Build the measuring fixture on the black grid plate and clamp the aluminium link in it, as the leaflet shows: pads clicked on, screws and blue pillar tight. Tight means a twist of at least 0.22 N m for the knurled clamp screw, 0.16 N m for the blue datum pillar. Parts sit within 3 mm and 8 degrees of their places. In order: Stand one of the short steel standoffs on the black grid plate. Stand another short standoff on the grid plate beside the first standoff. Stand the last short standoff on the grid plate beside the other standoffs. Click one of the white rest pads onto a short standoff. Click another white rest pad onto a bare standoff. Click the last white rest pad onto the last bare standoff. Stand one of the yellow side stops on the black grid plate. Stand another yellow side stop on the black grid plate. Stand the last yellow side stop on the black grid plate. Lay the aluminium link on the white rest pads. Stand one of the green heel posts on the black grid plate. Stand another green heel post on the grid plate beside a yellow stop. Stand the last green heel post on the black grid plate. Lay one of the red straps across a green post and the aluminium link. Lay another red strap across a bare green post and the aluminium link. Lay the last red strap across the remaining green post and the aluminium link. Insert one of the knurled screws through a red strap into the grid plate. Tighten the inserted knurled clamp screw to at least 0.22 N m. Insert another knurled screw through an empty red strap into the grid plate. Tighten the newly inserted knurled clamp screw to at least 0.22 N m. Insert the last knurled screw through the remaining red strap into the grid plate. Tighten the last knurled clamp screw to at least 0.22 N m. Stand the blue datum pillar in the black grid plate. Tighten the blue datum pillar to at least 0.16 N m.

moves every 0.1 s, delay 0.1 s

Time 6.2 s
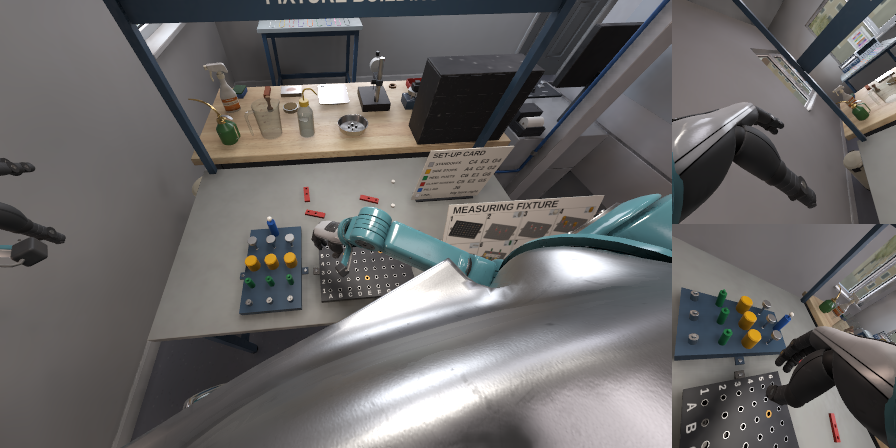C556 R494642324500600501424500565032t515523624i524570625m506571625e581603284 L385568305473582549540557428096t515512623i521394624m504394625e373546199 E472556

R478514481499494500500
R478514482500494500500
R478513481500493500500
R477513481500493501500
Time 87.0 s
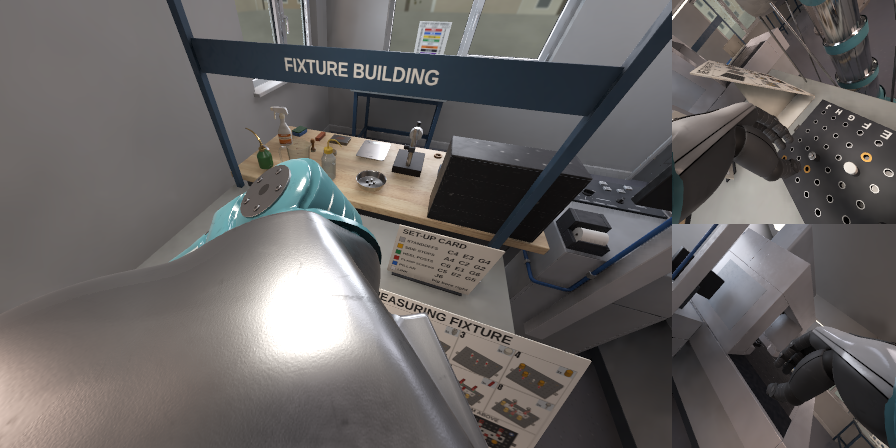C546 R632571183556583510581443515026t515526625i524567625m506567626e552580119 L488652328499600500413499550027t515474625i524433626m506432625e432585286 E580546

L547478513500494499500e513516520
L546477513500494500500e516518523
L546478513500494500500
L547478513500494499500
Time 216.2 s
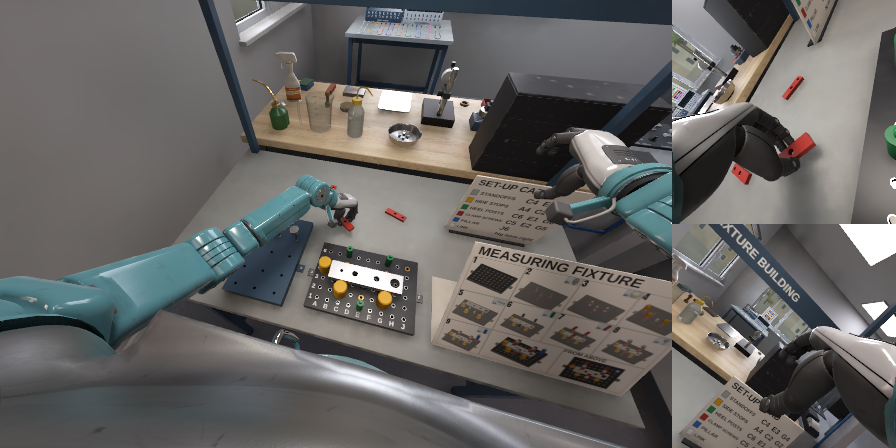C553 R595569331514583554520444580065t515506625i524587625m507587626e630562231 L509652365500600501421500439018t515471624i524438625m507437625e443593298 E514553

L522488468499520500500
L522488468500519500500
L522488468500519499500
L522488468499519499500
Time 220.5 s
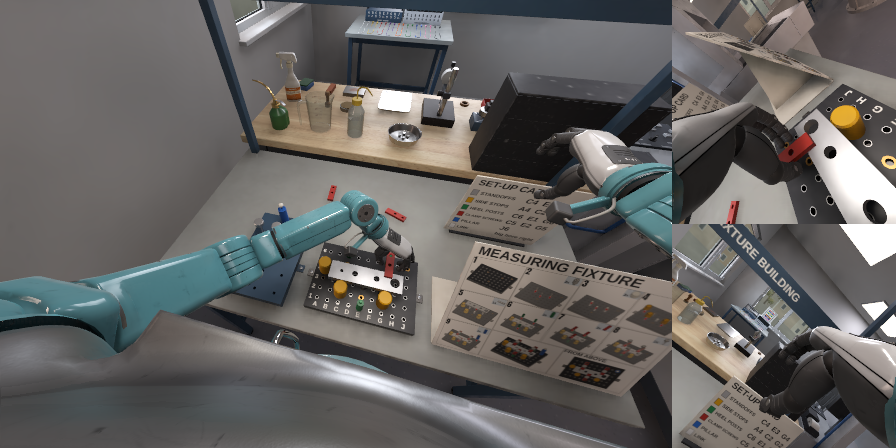C553 R595569331514583554520444580065t515506625i524587625m507587626e630562231 L539644323502600500402502522034t515478624i524429625m506429625e453594296 E514553

L492479509500494500500
L482482519500488500500e480496507
L474487528500483500500
L471491531499481500500
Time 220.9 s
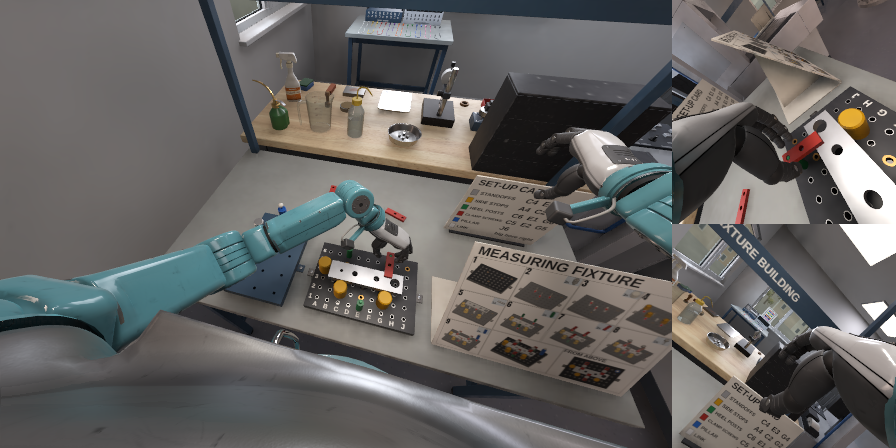C553 R595569331514583555520444580065t515506625i524587625m507587626e630562231 L533636328502600501401502510034t515478624i524429625m506429625e445593298 E514553

L471494531499481501500
L471495531500481501500
L470496532500481500500
L470496532500481500500
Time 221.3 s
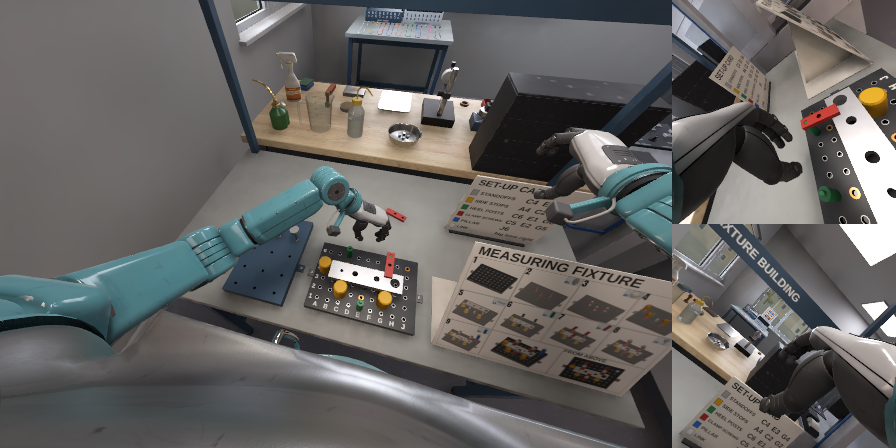C553 R595569331514583555520444580065t515506625i524587625m507587626e630562231 L521634341501600501402502482034t515478624i524429625m506429625e437592298 E514553

L471495532500481501500
L471495531500481501500
L471495531500481500500
L470495532500481500500
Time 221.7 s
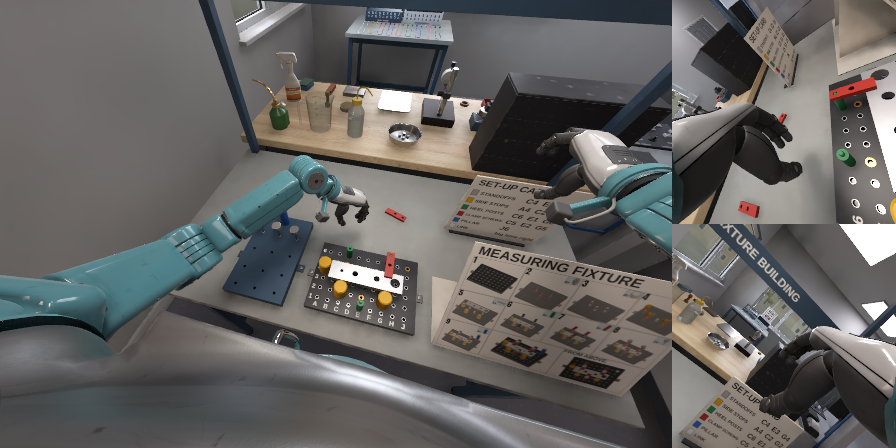C553 R595569331514583554520444580065t515506625i524587625m507587626e630562231 L508632355501600500411501455034t515478624i524429625m506429625e431591299 E514553

L471495532500481501500
L471495532500480501500
L471495531500480500500
L471495531500481500500
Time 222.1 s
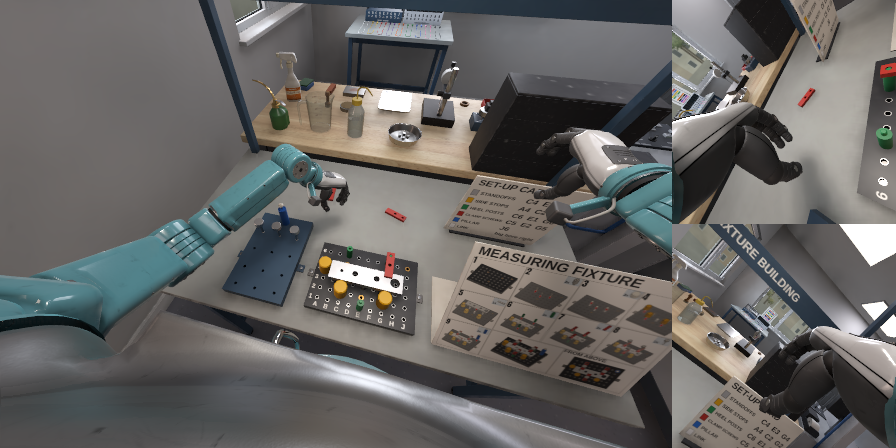C553 R595569331514583554520444580065t515506625i524587625m507587626e630562231 L495629368500600500427500432034t515478624i524429625m506429625e429589300 E514553

L470495532500481501500
L470495532500481501500
L472495531500481500500
L473495529500482500500
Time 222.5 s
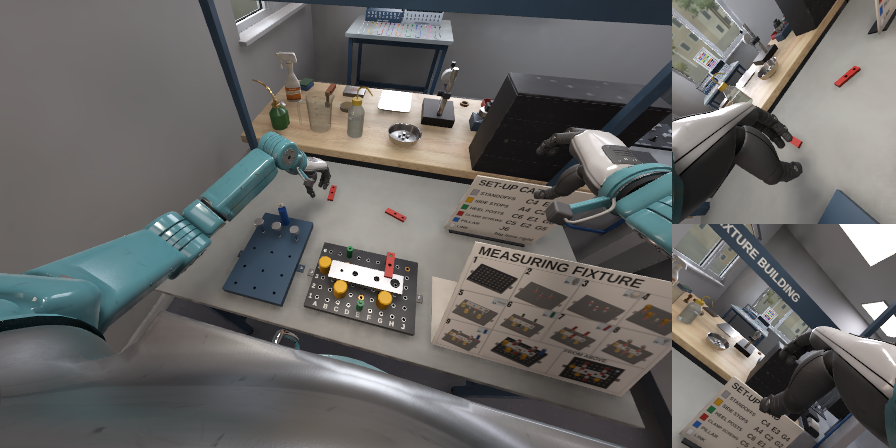C553 R595569331514583554520444580065t515506625i524587625m507587626e630562231 L483627382500600499449500414034t515478624i524429625m506429625e429586303 E514553

L479496522501486501500
L490498511
hold
L501500499500500500500
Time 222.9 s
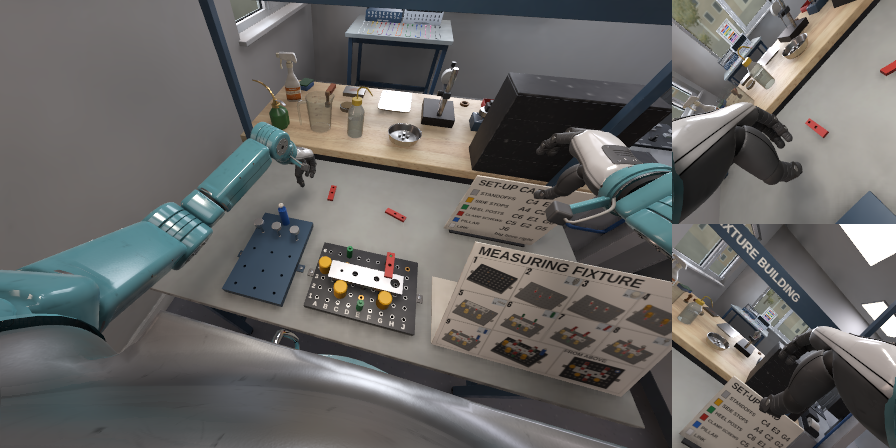C553 R595569331514583554520444580065t515506625i524587625m507587626e630562231 L476626389500600500463500407034t515478624i524429625m506429625e430584305 E514553

L500501499
B500496496
B502485484
B504470468
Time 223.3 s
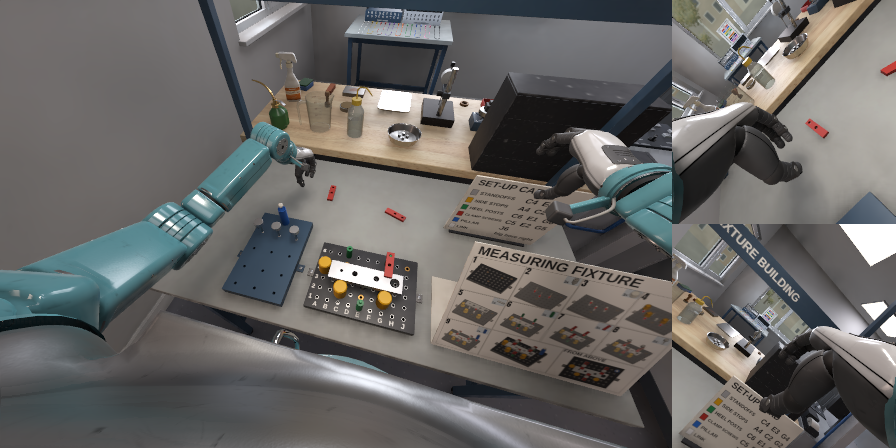C553 R595568331514583554520444580065t515506625i524587625m507587626e633562229 L476626389500600500463500407034t515478624i524429625m506429625e433584305 E514553

B505456455
B505448446
B506446444
L499499499 B505450448
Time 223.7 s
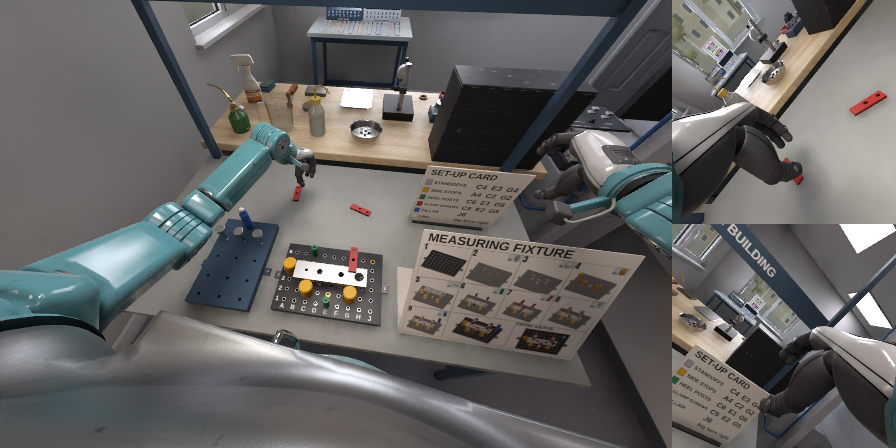C553 R595569331514583554520444580065t515506625i524587625m507587626e633562228 L476626389500600500463500407034t515478624i524429625m506429625e434584306 E514553

B504460457
B503473470
B502488487
hold
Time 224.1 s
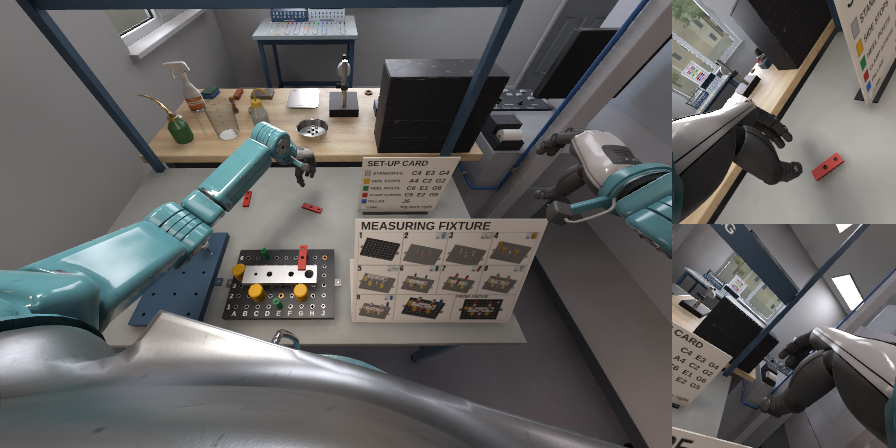C553 R595569331513583555520444580065t515506625i524587625m507587626e629562231 L475626389499600500463500407034t515478624i524429625m506429625e429584305 E514553

hold
hold
hold
hold
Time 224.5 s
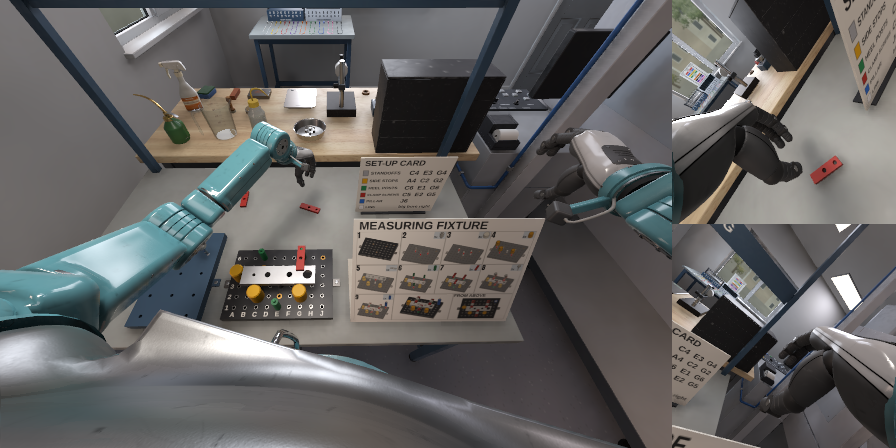C553 R595569331514583554520444580065t515506625i524587625m507587626e631562231 L476626389500600500463500407034t515478624i524429625m506429625e430584305 E514553

hold
hold
L500515500
L500531500
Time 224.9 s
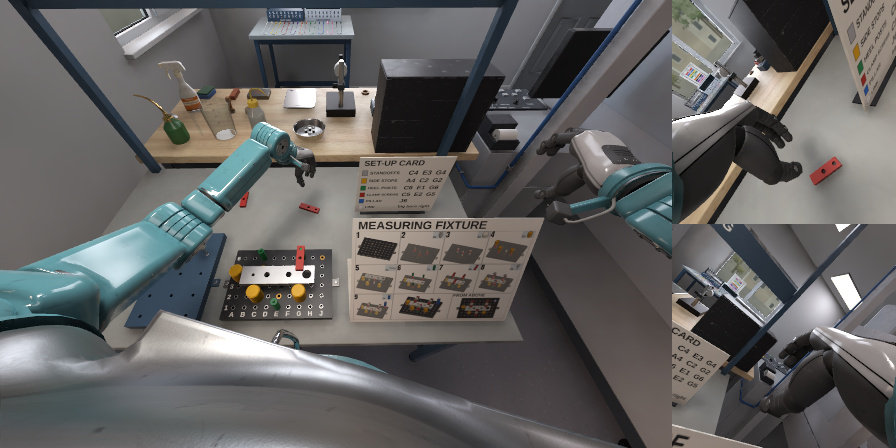C553 R595569331514583554520444580065t515506625i524587625m507587626e631562231 L476626389500600500463500407034t515478624i524429625m506429625e430584305 E514553

L499541500
L498542501
L499541500
L499536500
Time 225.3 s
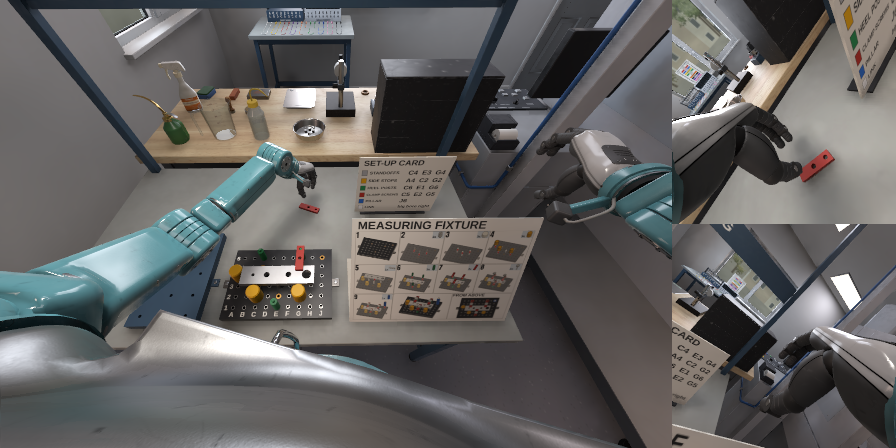C553 R595569331514583554520444580065t515506625i524587625m507587626e630562231 L475644389500600499463499407034t515478624i524429625m506429625e435587303 E514553

L500528500
L499519500
L500510500
L500504500
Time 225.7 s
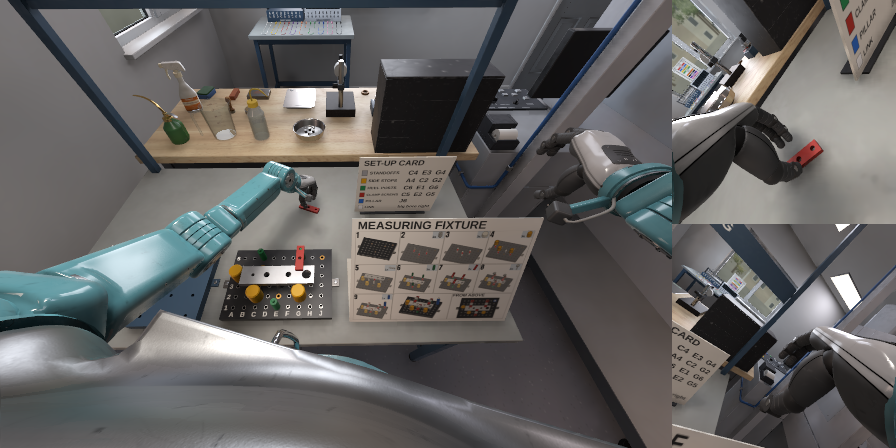C553 R595569331514583554520444580065t515506625i524587625m507587626e630562231 L475654389500600500463500407034t515478624i524429625m506429625e438588303 E514553

hold
hold
L499508500
L499516500500499500500
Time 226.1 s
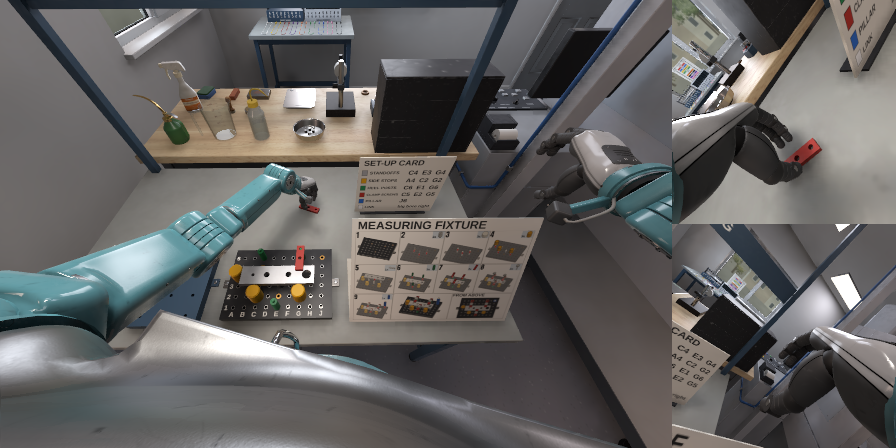C553 R595569331514583554520444580065t515506625i524587625m507587626e630562231 L475655389500600500463500407034t515478624i524429625m506429625e438588303 E514553

L500516500
L500511500
L500506500
L500503500
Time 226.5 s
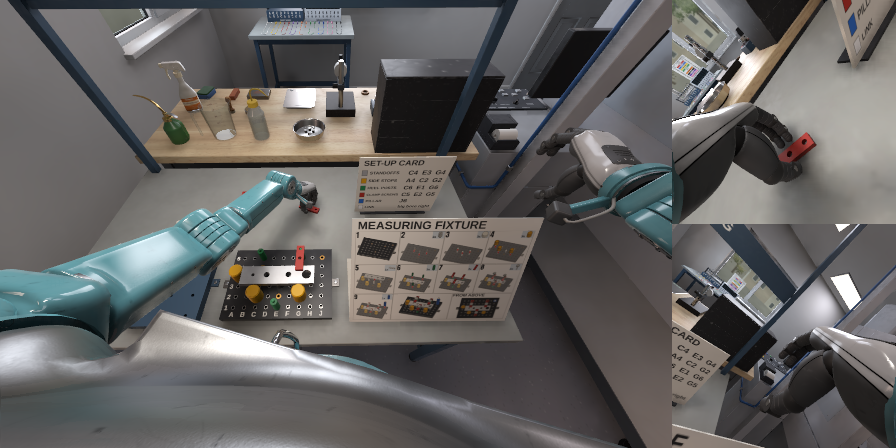C553 R595569331514583554520444580065t515506625i524587625m507587626e630562231 L475661389500600500464500407034t515478624i524429625m506429625e442587304 E514553

hold
hold
Li500499500
hold
hold
L500502500
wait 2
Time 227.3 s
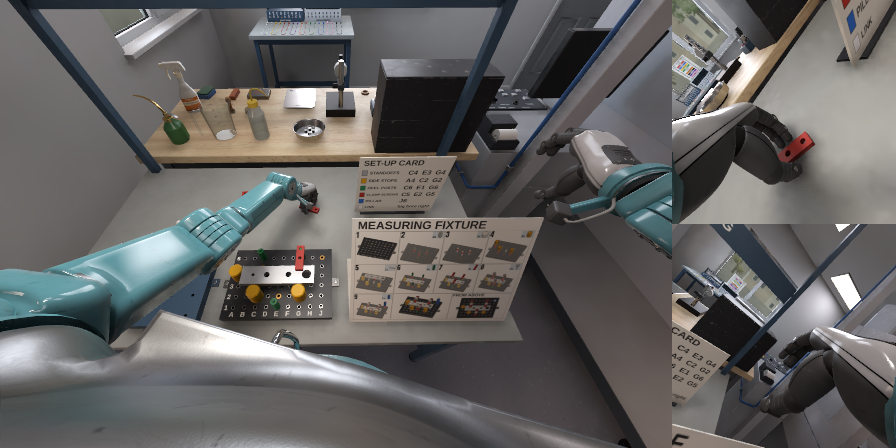C553 R595569331514583555520444580065t515506625i524587625m507587626e630562231 L475661389500600500464500407034t515478624i524429625m506429625e443587304 E514553

hold
L500501500500501500500
L500500500
Lt500500501
Li500499501
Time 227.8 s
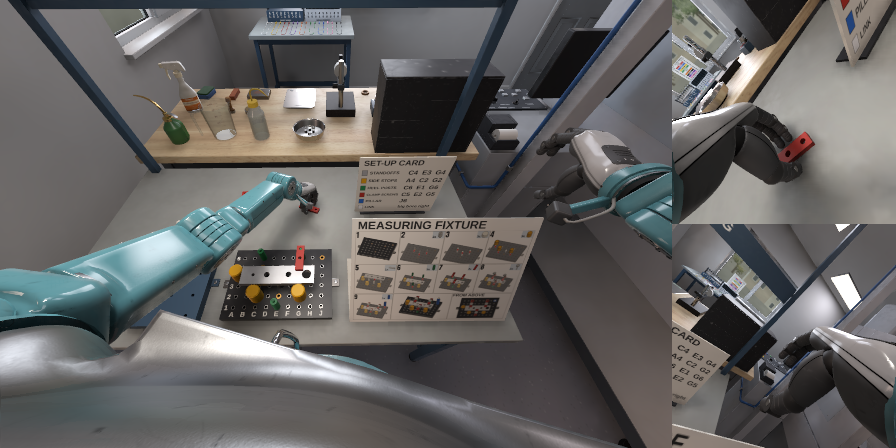C553 R595569331514583554520444580065t515506625i524587625m507587626e630562231 L475661389500600500463500407034t515478624i524429625m506429625e443587304 E514553

Li500499500
Lt500496500i500503500m500502500
Lt500493499i500506499m500504500
Lm500504500
L500501500t500494499i500505500m500504500
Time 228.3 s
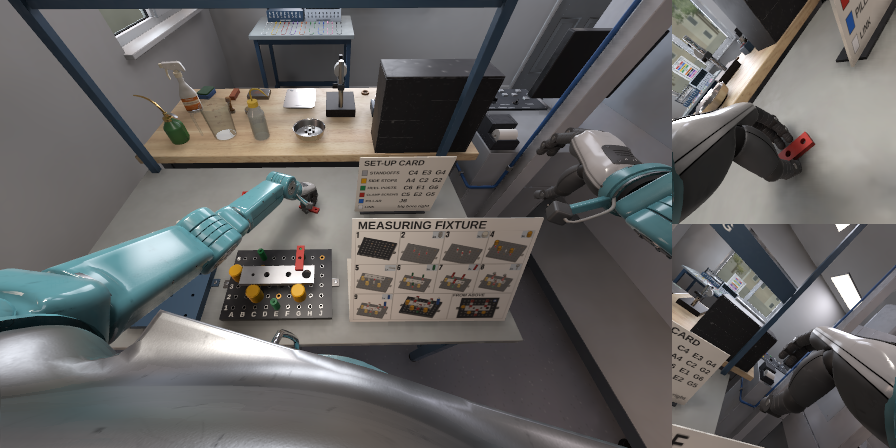C553 R595569331514583554520444580065t515506625i524587625m507587626e630562231 L475661389500600500463500407025t515472624i524433625m506432625e443587304 E514553

Lt500496500i500504500m500504500
Li500504500m500504500
Lt500502500i500499500m500505500
Lt500498500i500501500m500501500
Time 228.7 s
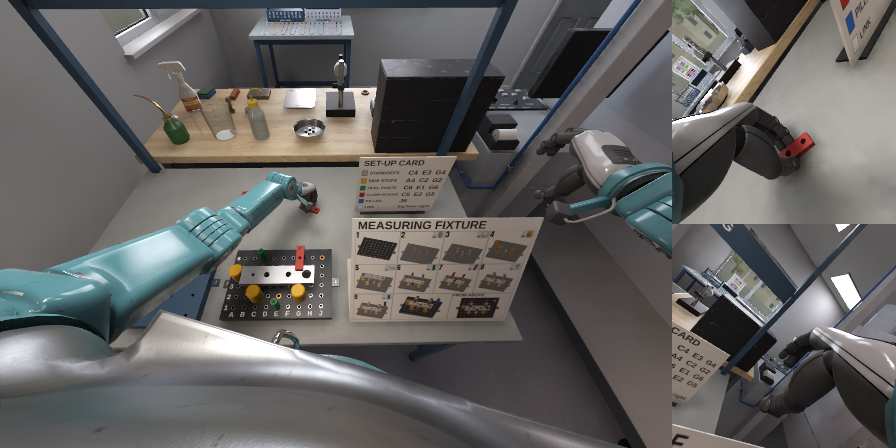C553 R595569331514583555520444580065t515506625i524587625m507587626e630562231 L475661389500600500463500407020t515471624i524436625m506436626e443587304 E514553

Lt501494498i499503499m500501499
Lt501491498i499504499m500501499
L500499500m500502499
L500490500i500504499m500503499
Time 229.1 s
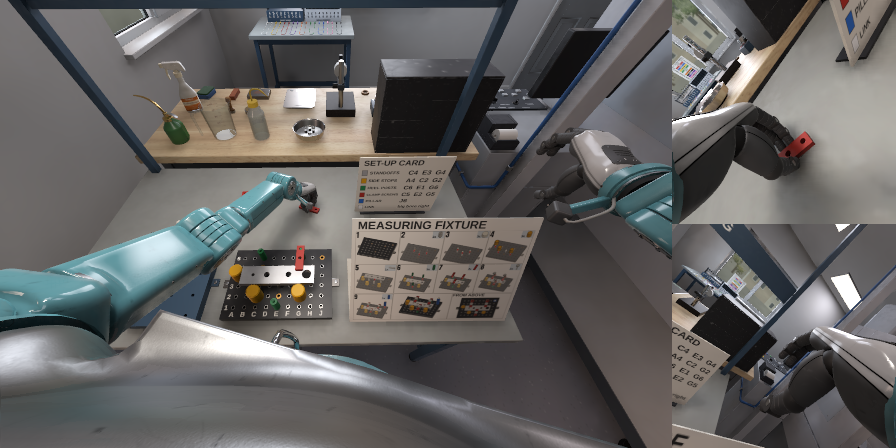C553 R595569331514583554520444580065t515506625i524587625m507587626e630562231 L475661389500600500463500407018t515469624i524436625m506436625e442587304 E514553

L500478500500501500500
L500465499500503500500
L498458495500506500500
L496462482500511500500
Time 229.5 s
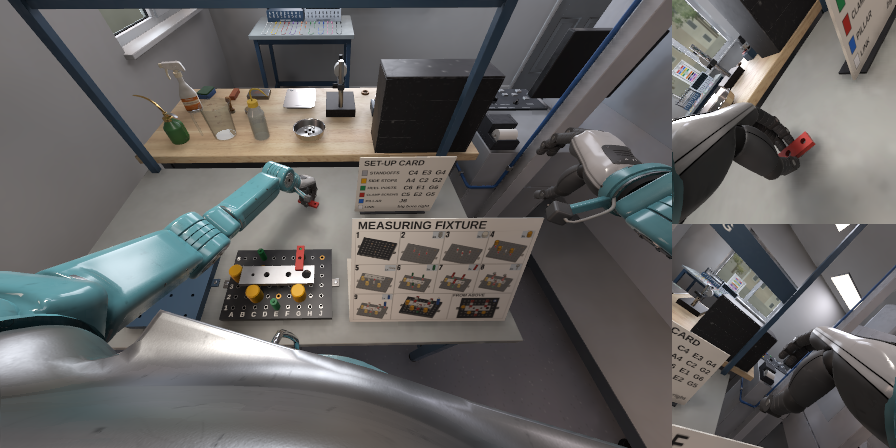C553 R595569331514583555520444580065t515506625i524587625m507587626e630562231 L475648388500600500459500409018t515469624i524436625m506436625e434588302 E514553

L494472466500516500500
L492484455499518499500
L491493451499519499500e457503476
L491497450499519500500
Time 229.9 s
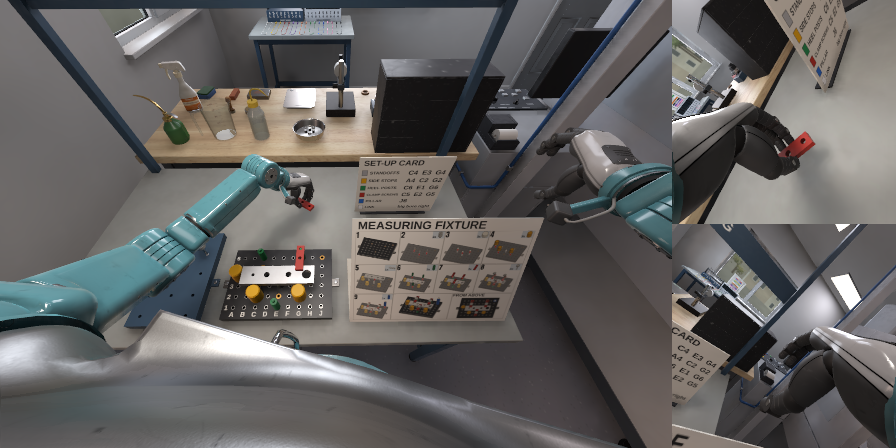C553 R595569331514583555520444580065t515506625i524587625m507587626e630562231 L472640374500600501441501419018t515469624i524436625m506436625e421591296 E514553

L491498449499519500500
L491498449499519499500
L491497450499519499500
L491497450499519500500
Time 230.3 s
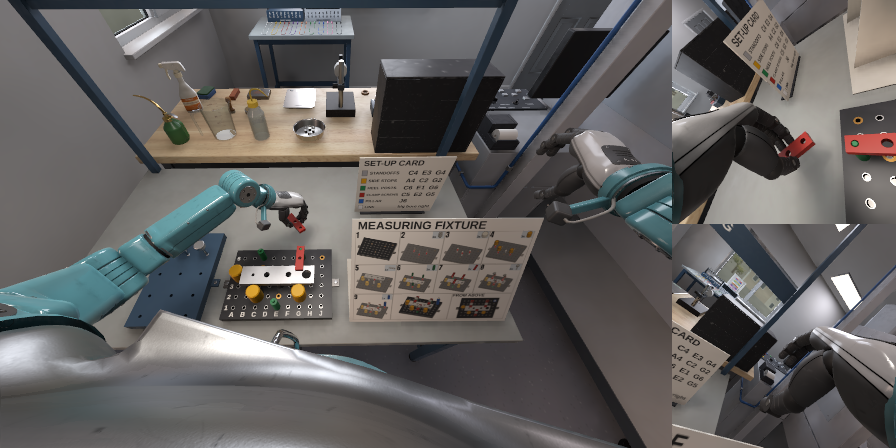C553 R595569331514583555520444580065t515506625i524587625m507587626e630562231 L468639350500600501419501441018t515469624i524436625m506436625e401589283 E514553

L491497450499519500500
L491497450499519500500
L491497450499519499500
L491498450499519499500
